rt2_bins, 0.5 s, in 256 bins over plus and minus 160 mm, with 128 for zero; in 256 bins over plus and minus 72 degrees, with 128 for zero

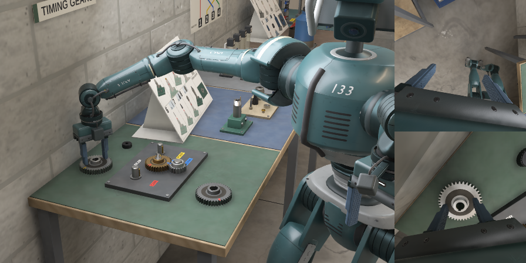R 434 -618 33, 1 1 -100, -100 -7 -1, 57. L 317 344 287, 0 0 -100, 0 -100 0, 110. Base. Camera 930 754 789, -49 -76 -42, -84 54 0

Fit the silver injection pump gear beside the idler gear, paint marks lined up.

0 128 128 125 128 128 128 255 128 128 128 128 128 128 0 128 128 128
